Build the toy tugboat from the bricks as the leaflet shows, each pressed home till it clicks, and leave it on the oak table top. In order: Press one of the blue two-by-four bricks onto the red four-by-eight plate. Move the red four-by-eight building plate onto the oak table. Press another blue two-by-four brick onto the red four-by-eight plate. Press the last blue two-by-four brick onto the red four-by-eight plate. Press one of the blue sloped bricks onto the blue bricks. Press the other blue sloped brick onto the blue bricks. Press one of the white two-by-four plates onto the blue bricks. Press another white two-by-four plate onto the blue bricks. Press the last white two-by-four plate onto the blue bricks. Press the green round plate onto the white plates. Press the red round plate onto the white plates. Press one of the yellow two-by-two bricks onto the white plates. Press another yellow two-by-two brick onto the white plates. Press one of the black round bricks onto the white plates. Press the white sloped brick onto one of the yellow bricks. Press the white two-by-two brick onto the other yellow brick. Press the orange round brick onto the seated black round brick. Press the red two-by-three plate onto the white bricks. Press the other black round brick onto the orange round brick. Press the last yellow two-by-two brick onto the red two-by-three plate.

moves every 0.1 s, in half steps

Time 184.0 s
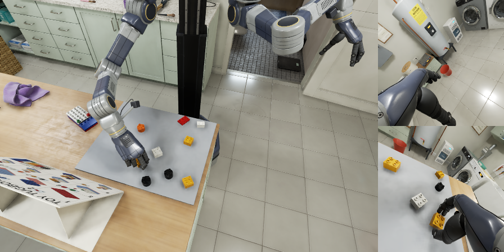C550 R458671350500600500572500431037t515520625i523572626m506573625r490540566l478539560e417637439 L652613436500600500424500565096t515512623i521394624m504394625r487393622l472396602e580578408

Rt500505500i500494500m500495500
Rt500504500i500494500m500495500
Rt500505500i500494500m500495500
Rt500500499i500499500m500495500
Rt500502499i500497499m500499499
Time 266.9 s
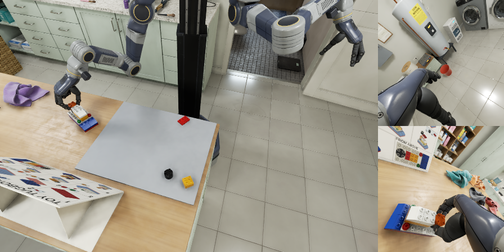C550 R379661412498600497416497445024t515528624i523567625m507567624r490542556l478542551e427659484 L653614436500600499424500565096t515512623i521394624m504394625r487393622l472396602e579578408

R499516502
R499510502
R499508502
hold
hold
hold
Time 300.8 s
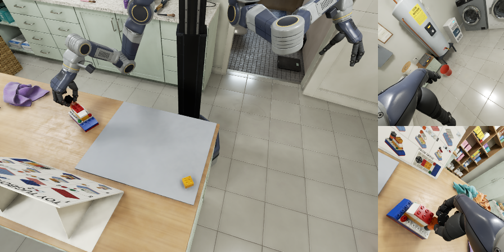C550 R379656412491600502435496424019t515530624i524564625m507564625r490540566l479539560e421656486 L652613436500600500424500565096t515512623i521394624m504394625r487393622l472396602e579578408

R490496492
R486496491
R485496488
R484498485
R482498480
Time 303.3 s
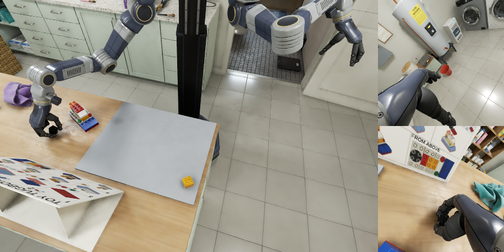C550 R366674385516598513437520425019t515530624i524564625m507564625r490540566l479539560e404642466 L652613436500600500424500565096t515512623i521394624m504394625r487393622l472396602e580578408

hold
hold
Rt500491500i500509500m500509500
Rt500485500i500516500m500515500
Rt500486500
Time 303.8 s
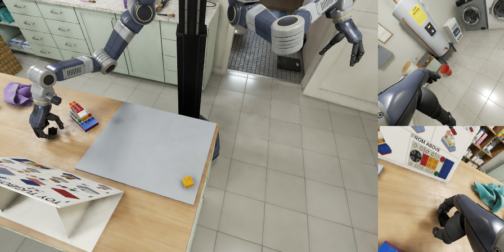C550 R366674385516598513437520425040t515519624i524574625m507575625r490540566l479539560e404643467 L652613436500600500424500565096t515512623i521394624m504394625r487393622l472396602e580578408

R501500503m500508500
Ri500505500m500504500
Ri500504500m500503501
hold
Ri500504500m499503501
hold
Ri500502501
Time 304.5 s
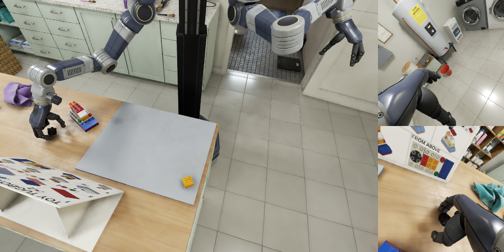C550 R366673385516598512437519425051t515514624i523581625m506579625r490540566l479539560e404643467 L652613436500600500424500565096t515512623i521394624m504394625r487393622l472396602e580578408

R499502502m500503501
R499500502
Ri500501500
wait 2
R499500502m501502501
R499498502i501500500e493494502
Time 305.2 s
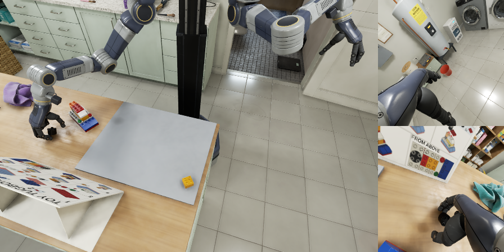C550 R366673385516598513437520425052t515514624i523581626m506580625r490540566l479539560e404643467 L652613436500600500424500565096t515512623i521394624m504394625r487393622l472396602e580578408

Ri500499500
Rm500501500
hold
Ri500499500
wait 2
R498498499
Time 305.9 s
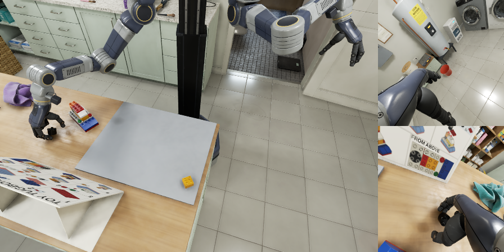C550 R366673385516598513437520425051t515514624i524579626m506580626r490540566l479539560e403642467 L652613436500600500424500565096t515512623i521394624m504394625r487393622l472396602e580578408

R497498497
R493500495m500499500
R491500495
R491498496499500502500
R490498498496500505500
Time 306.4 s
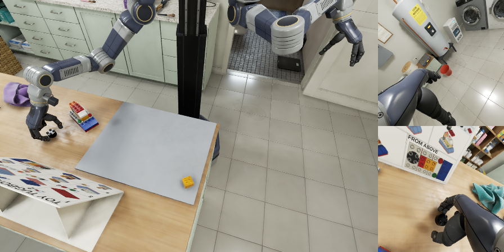C550 R364673383515598512437519425051t515514624i524579626m506579626r490540566l479539560e403641465 L652613436500600500424500565096t515512623i521394624m504394625r487393622l472396602e580578408

R491500501491500512500
R492500503487500517500
R496500505485500518500
R499500508485500518500
hold
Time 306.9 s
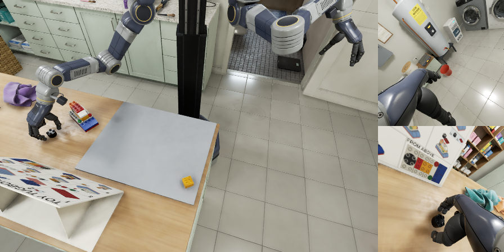C550 R362674384501600500435501424051t515514624i524579626m506579626r490540566l479539560e407647471 L652613436500600500424500565096t515512623i521394624m504394625r487393622l472396602e580578408

hold
hold
hold
R499498502499496502500t500504501i500496500m500496500
R499498502499492502500t501504500i500498499m500498499r500500499
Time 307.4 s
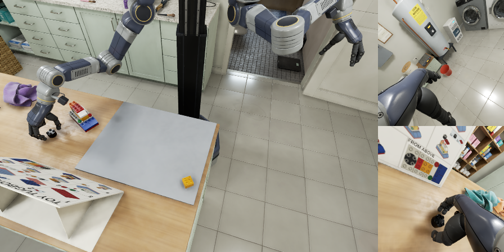C550 R362673384500600500437500422047t515516625i524577626m506577626r490540566l479539560e408647472 L652613436500600500424500565096t515512623i521394624m504394625r487393622l472396602e580578408

R501500503500490500500t500503500i500497500m500497500r500500499
R501500503500490500500t500503500i500498500m500498500
R499500502500490500500t500506499i500496500m500496499r500500497l500501498
R499498502500490500500t500499500i500499500m500500499r500500501l500501500
Rt500498500i500501500m500501500r500500501l500500501
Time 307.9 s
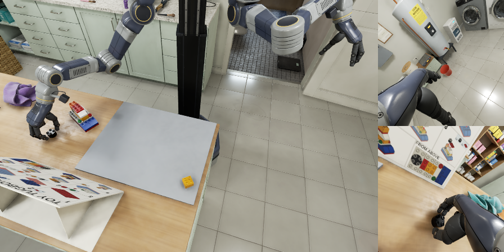C550 R362674384500600500445500417040t515520624i524574625m506575624r490540565l478539559e407647473 L652613436500600500424500565096t515512623i521394624m504394625r487393622l472396602e580578408

hold
hold
Rt500504500i500496500m500497500
Rt500505500i500495500m500496500
Rt500505500i500495500m500496500
Rt500504500i500495500m500496500
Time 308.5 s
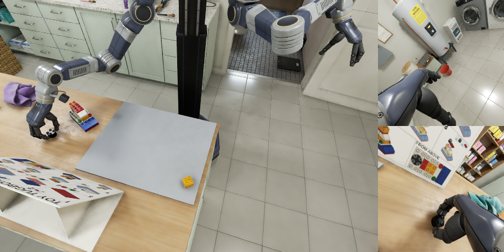C550 R362674384500600500445500417033t515523624i524570625m506572625r490540566l478539560e407647473 L652613436500600500424500565096t515512623i521394624m504394625r487393622l472396602e580578408

Rt500504500i500495500m500496500
Rt500504500i500495500m500496500
Rt500501500i500497500m500496500
Rt500499500i500500499m500496500
Rm500498500
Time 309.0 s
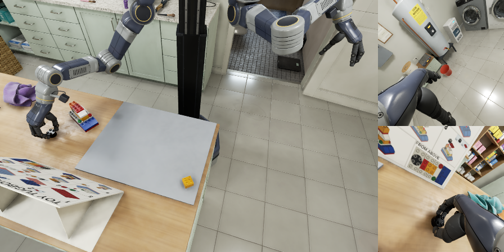C550 R362673384500600500445500417028t515523625i524567625m506566625r490540566l478539560e407647473 L652613436500600500424500565096t515512623i521394624m504394625r487393622l472396602e580578408

Rt501511498i499495499m500498499r500500499l501500499
Rt502520495i499490498m500494497r500500497l501500497
hold
R501496503m500493497r500500497l501500497
R501478503i498490498r500500497l501500497
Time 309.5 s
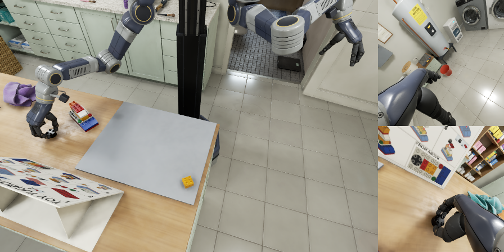C550 R362673384500600500445500417025t515526624i524566625m507566625r490540562l479539556e407647473 L652613436500600500424500565096t515512623i521394624m504394625r487393622l472396602e580578408

R501454503
R505430508500502500500t502518495i498490497r500500497l500500498
R512420520500506500500m499493498l500500498e477480500
R525424540500516500500t502519495i499489497r500501497l500500498e488490510
R537438559501524498500t502521494i499488497m499491497l500501498
